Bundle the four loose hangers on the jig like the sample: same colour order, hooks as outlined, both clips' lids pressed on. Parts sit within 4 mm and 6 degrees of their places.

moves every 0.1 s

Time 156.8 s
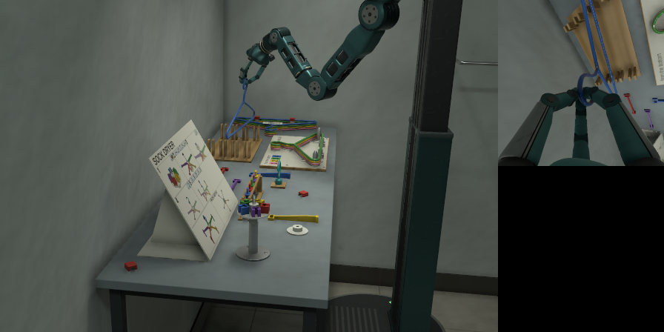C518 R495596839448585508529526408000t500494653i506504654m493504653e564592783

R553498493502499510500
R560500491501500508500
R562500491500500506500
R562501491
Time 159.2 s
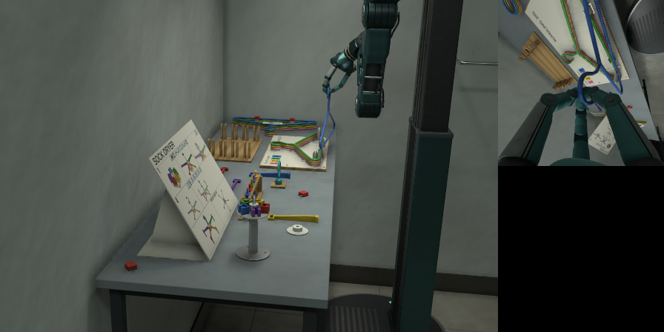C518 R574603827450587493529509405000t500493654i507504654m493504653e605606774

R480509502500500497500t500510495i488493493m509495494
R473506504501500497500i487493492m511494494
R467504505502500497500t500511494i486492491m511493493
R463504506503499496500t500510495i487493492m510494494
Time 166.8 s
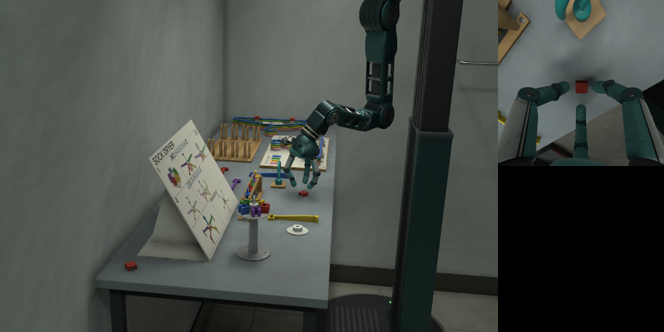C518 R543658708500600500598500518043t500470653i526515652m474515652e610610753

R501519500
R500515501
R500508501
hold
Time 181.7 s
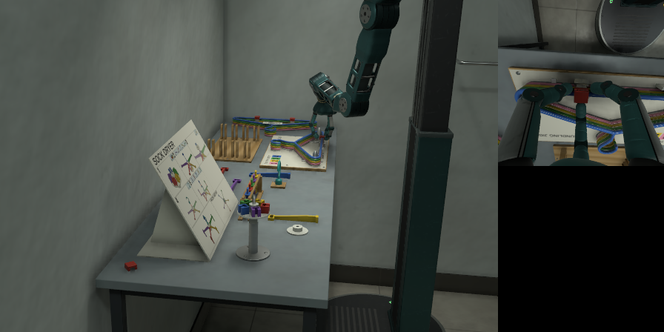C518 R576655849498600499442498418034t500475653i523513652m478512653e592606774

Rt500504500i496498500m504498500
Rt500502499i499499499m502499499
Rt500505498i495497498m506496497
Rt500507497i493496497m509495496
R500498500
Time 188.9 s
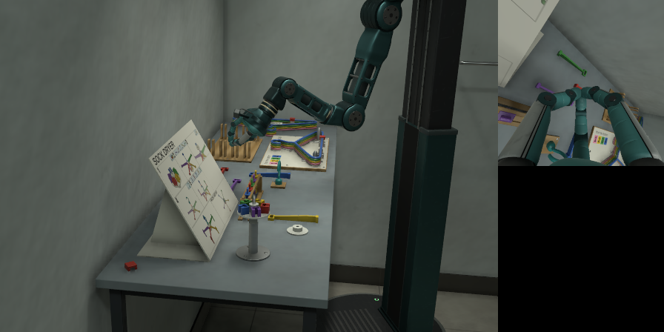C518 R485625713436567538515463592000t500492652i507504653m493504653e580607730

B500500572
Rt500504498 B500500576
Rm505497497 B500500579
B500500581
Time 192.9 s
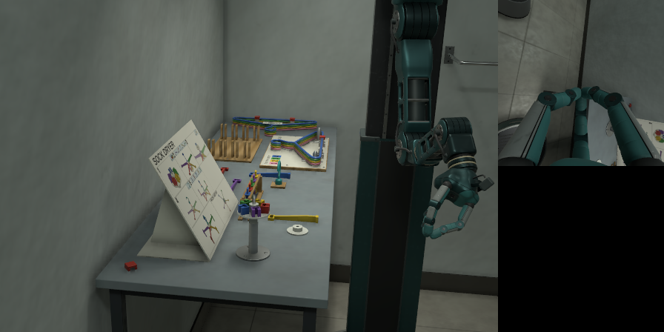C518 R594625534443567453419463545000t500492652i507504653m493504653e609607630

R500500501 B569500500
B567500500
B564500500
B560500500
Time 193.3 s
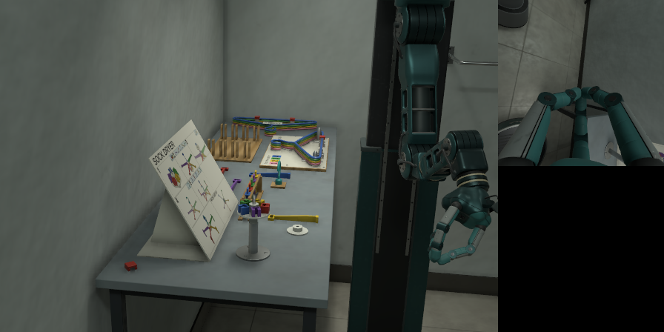C518 R589625508443567453419463545000t500492652i507504653m493504653e604607600

B555500500
B550500500
B544500500
B537500500
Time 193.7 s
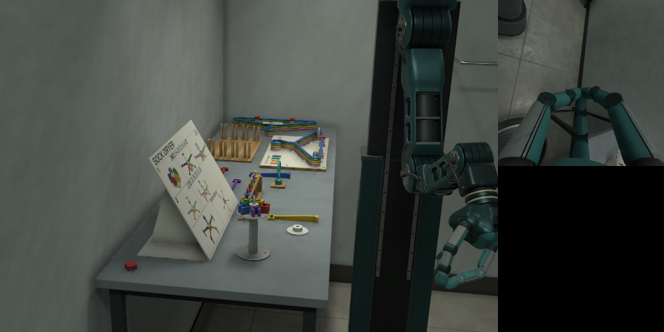C518 R585625483443568453419463545000t500492652i507504653m493504653e600607578

B530500500
B522500500
B514500500
B506500500
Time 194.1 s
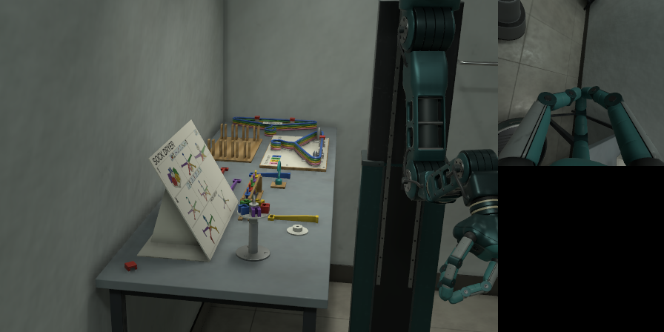C518 R583626472443568453419463545000t500492652i507504653m493504653e598607568

B501500496
B500500489
B500500480
B500500471
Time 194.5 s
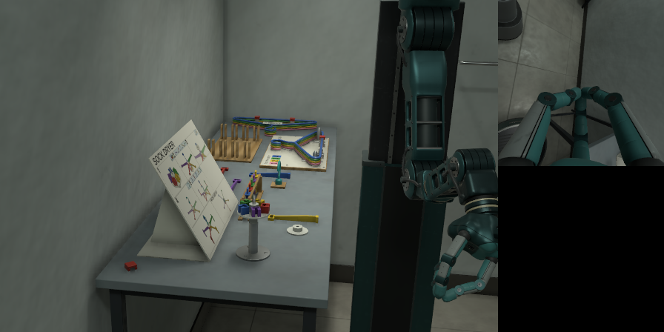C518 R579625473442567454420463547000t500492652i507504653m493504653e597607568

R498501498500501500500 B500500463
B500500455
B500500448
B500500441
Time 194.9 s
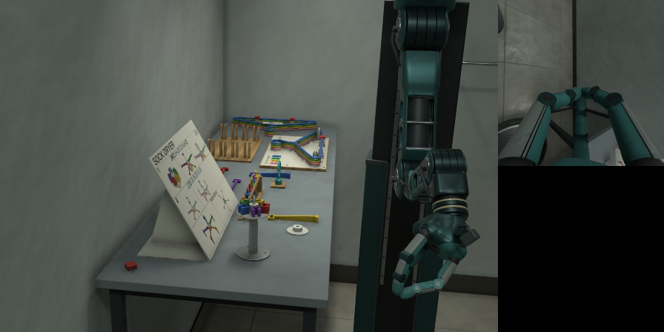C518 R560625477436567463428463558000t500492652i507504653m493504653e591607569

B500500435
R499500501 B500500430
B500500427
B500500424
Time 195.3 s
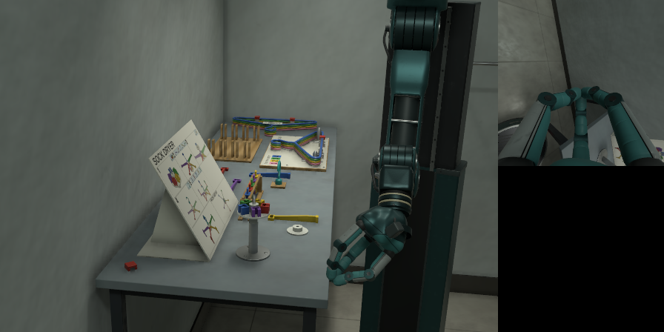C518 R537625487430567475439463570000t500492652i507504653m493504653e582607572

B500500421
B500500419
B500500418
B500500419
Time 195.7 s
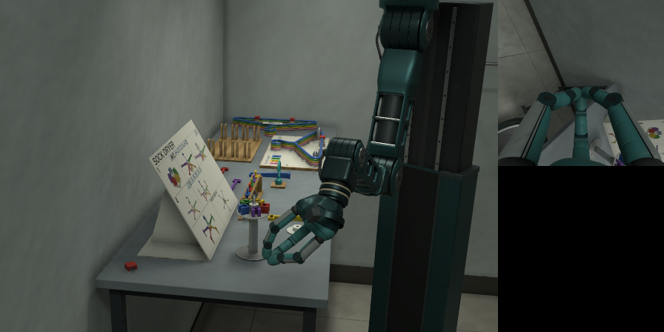C518 R508625506426567493458463583000t500492652i507504653m493504653e573607577

B500500420
B500500423
B500500426
B500500432
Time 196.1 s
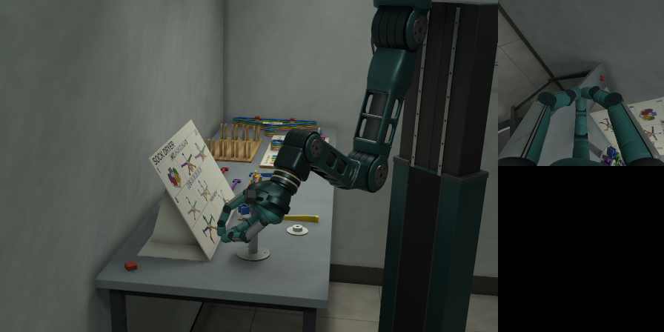C518 R483625534427567513481463591000t500492652i507504653m493504653e565607585

B500500437
B500500443
R500500499 B500500449
B500500456
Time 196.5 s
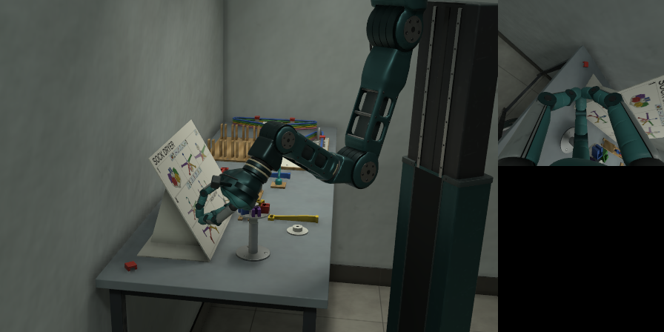C518 R471625556431567525498463593000t500492652i507504653m493504653e561607591

B500500464
B500500473
R501500499 B500500482
B500500491
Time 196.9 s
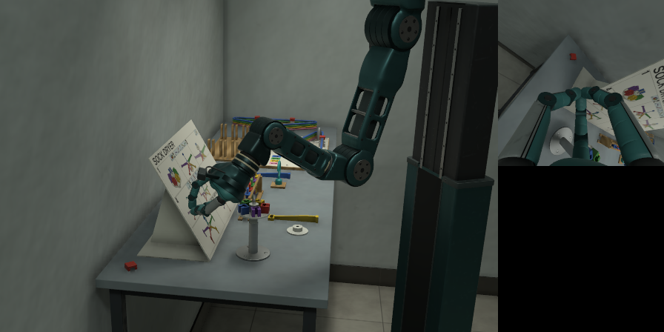C518 R467625567433567531506463593000t500492652i507504653m493504653e559607595

hold
R500500499
hold
hold
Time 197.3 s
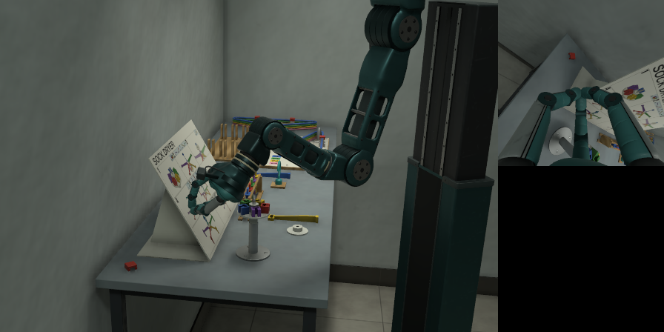C518 R467625568433567532506463593000t500492652i507504653m493504653e559607595

hold
R500502500
R500509500e500509500
R500517500e500518500
R500523500e501522500
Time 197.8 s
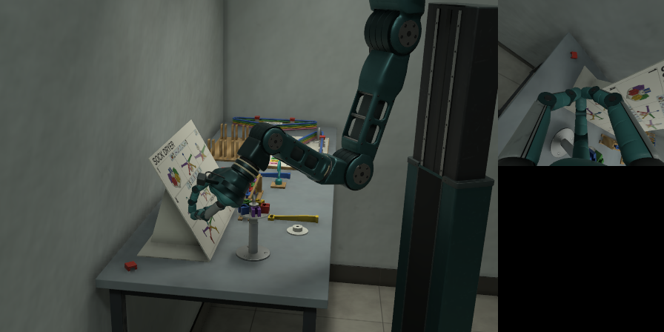C518 R467630568433567532506463593000t500492652i507504653m493504653e559611595

R500525500e502521501
R500523500e501521501
R500519500e500521500
R500514500e498520499
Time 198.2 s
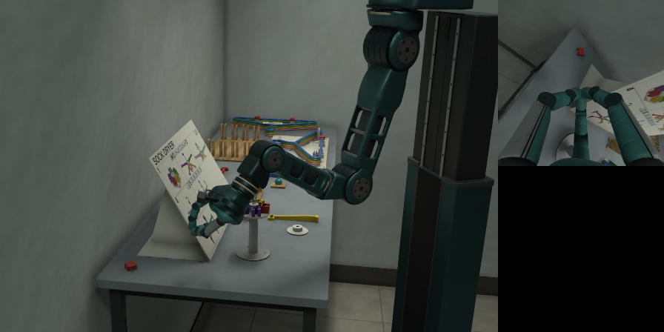C518 R467640568433567532506463593000t500492652i507504653m493504653e560620595

Re498512499
R500501500
hold
hold
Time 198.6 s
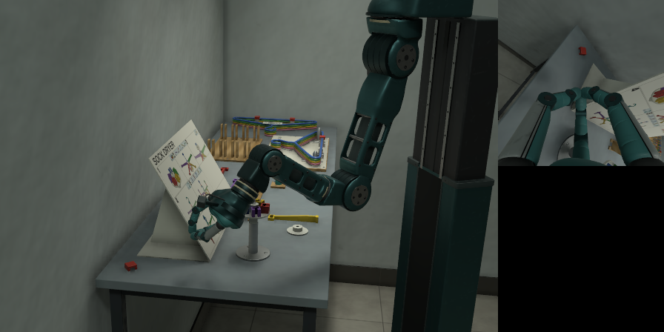C518 R467641568433567532506463593000t500492652i507504653m493504653e559623595

hold
R494502501
R486505503
R475509505500499500500
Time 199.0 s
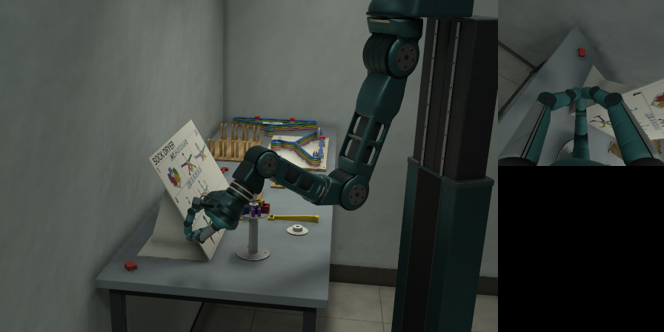C518 R463643568433567532506463593000t500492652i507504653m493504653e558623595

R465512507
R457515509500499500500
R454516510500498501500
R456515509
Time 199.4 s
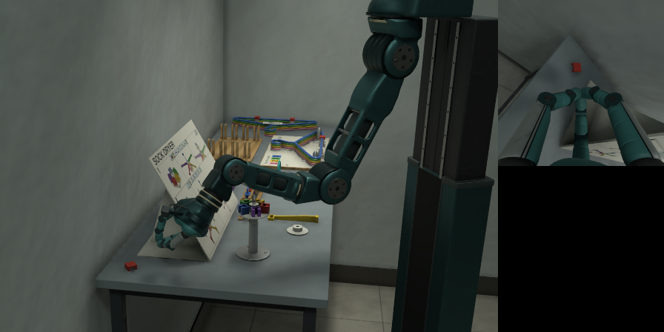C518 R444649572432567531505463593000t500492652i507504653m493504652e546618594

R461513508
R465512506
R469511505
R476508504
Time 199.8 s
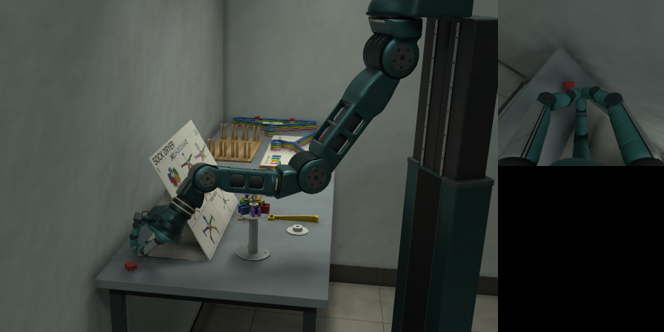C518 R429654575432567531505463593000t500492652i507504653m493504652e534611593

R484506502
R493503501
hold
hold
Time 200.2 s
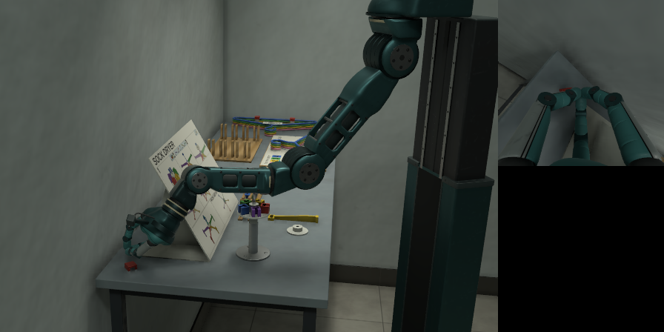C518 R426655576432567530505463593000t500492652i507504653m493504652e530608592

hold
hold
R499506500
R498511500
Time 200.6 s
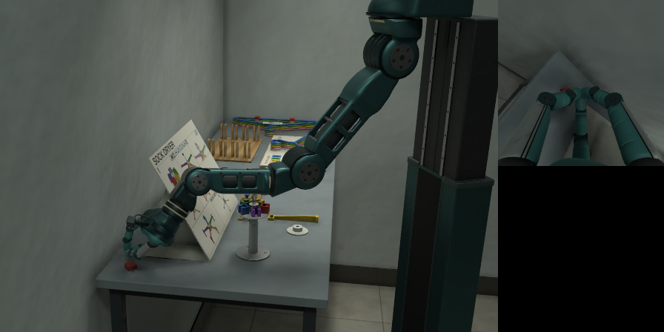C518 R426657576432567530505463593000t500492652i507504653m493504652e530608592

R498513500
R499512500500499500500
R499510500
R499507500
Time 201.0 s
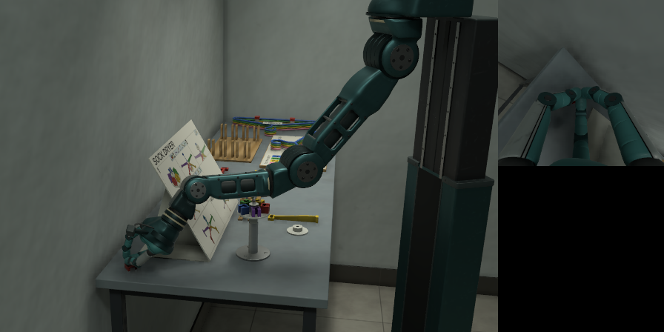C518 R425662576432567530504463593000t500492652i507504653m493504652e529607592

R500503500
hold
hold
hold
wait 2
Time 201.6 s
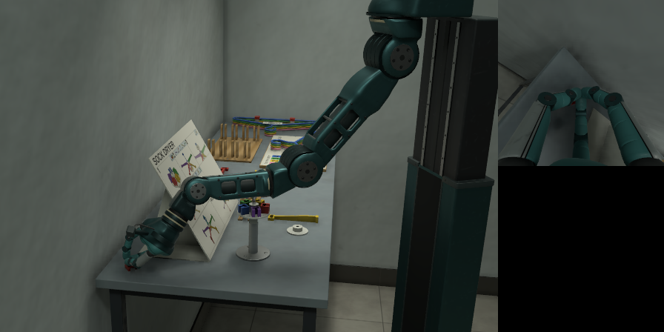C518 R425662576432567530504463593000t500492652i507504653m493504653e529607592

R502502500
R505502500t500506496i492495495m508495495
R510502499t500509495i488493493m511493493
R514502498t500508495
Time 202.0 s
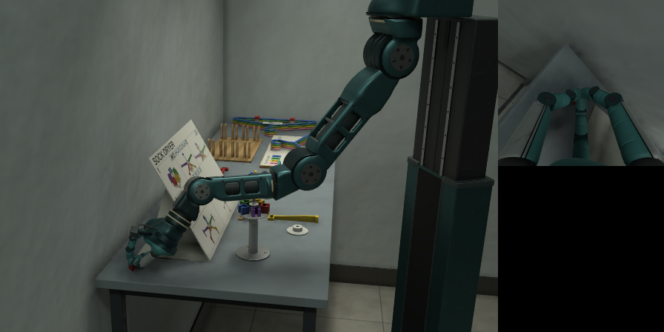C518 R428662575431567529504463593000t500493651i506504652m494504652e531609593

R516501497t500507497i491495495m509495495
R516501497t500509496i489494493m512493493
R516501498t500510496
R517501498m513493493
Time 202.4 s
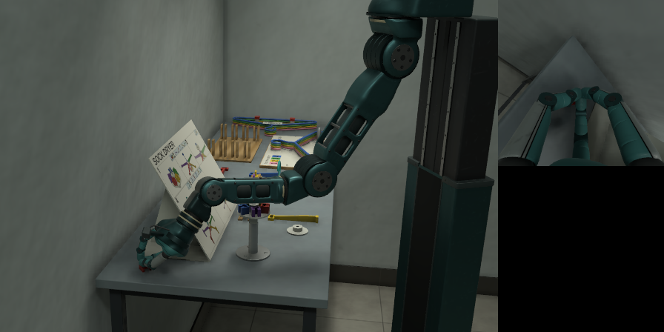C518 R435662574431567529504463593000t500493652i506504652m494504652e537614593

R517501498
R516501497t500510495
R514501498m513492492
R511501499t500511495
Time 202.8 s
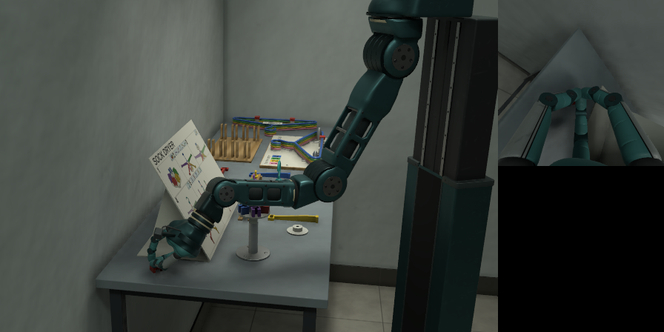C518 R441662573431567529504463593000t500493652i507504652m494504653e544617594

R507502499t500508497i492495496m510494495
Rt500504498i496498498m506497497
hold
Rt500507496i492495495m510494494
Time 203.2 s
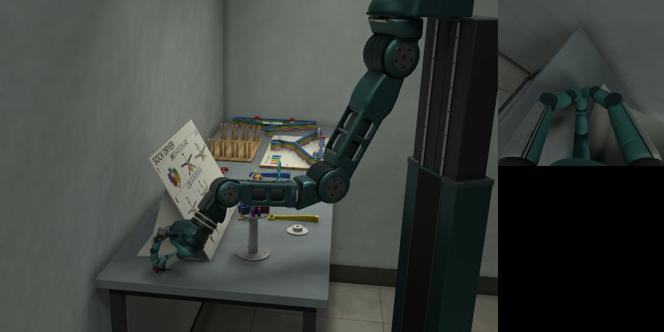C518 R443662573431566530504463593000t500493652i507504653m493504653e545618594

Rt500510495i488493493m514492492
hold
R501501500t500511495i488493493
R506501499
R512502498
R518502497
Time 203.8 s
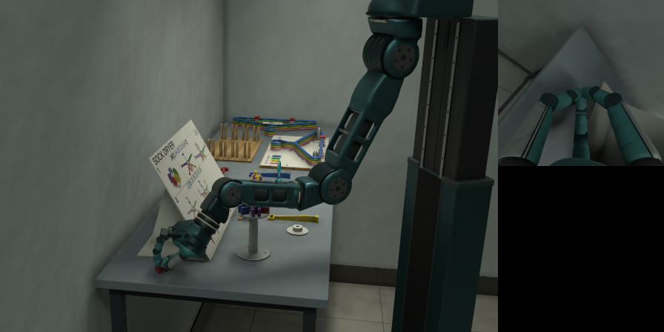C518 R445662573431566530504463593000t500494653i507504653m494504653e548619595

R523502497
R525502497
R524502497
R524501497
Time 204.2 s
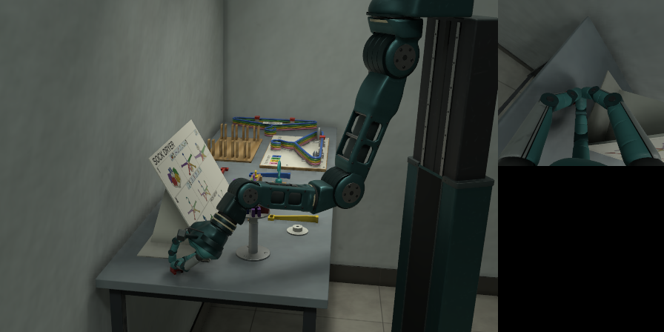C518 R455662571431566529504463593000t500494653i507504653m494504653e556622596

R523501496
R520501497
R516501498
R509502499
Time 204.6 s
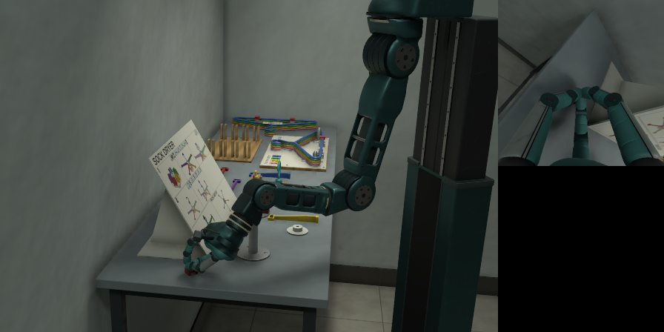C518 R464662570431567530504463593000t500494653i507504653m494504653e563624598

R503501499
hold
hold
R500495500
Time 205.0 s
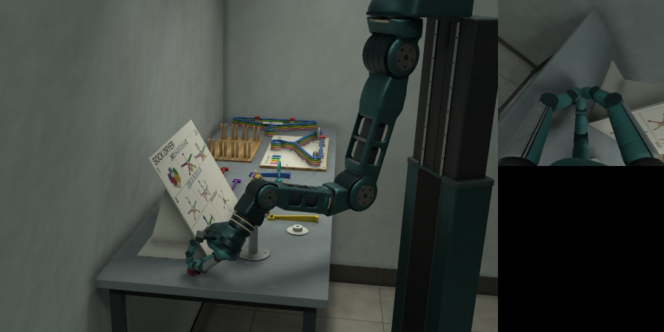C518 R464662570432567530504463593000t500494653i507504653m494504653e564625598

R500489500499500498500
R499485500497501495500t500502497i496498496m506497495
R498485500495501491500t500487499i509505499m491505498
R497486500492502484500t500478499i519511499m481511499
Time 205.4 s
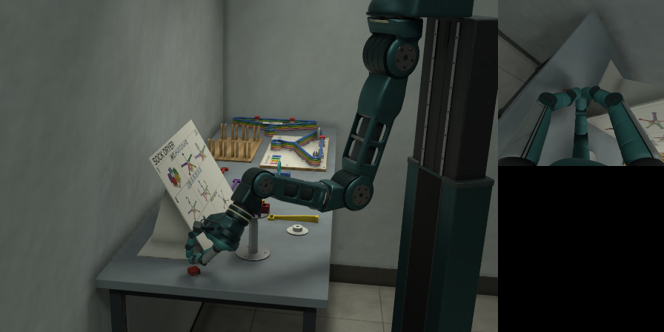C518 R465657570437573527502466594001t500491652i508505652m493504652e560624597

R497488501489503477500t500478500i519511500m480511500
R496492501487503472500i514508501
R495496501486503470500
R496498501486503472500
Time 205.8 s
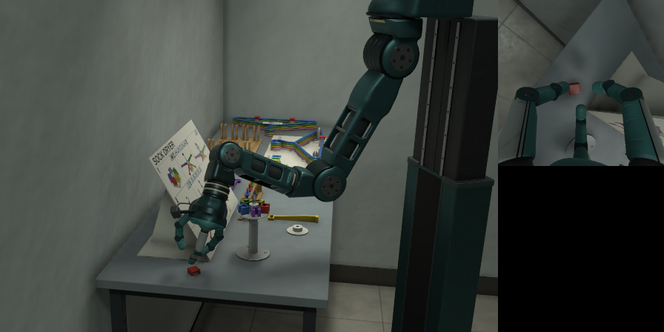C518 R464654570471595513496485599043t500470652i526515652m474515652e541616596

R497498501488502476500
R498499501492502482500
R499499500495501489500
R500500500497500495500
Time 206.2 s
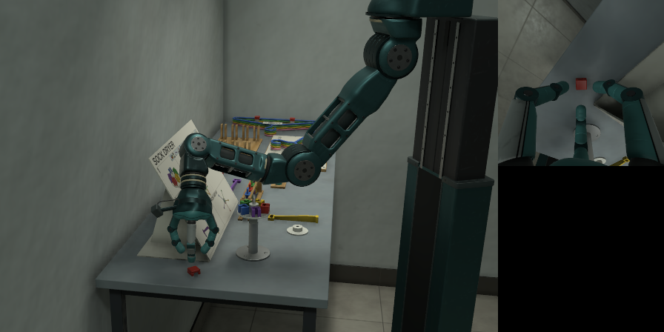C518 R464654570499600501497499600045t500469652i526515652m473515652e528608598

hold
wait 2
R500500500
hold
hold
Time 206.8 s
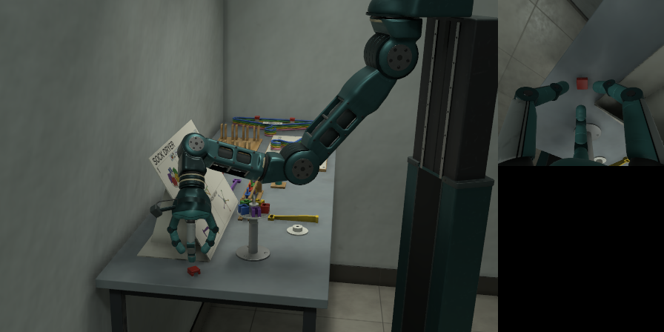C518 R464654570500600500496500600045t500469652i526515652m473515652e528607598

R500507501
R500514502501499501500t500502500i498499500m502499500
R500519502i497498499m503498499
R499520501500499500500t500506498i492495497m508495497
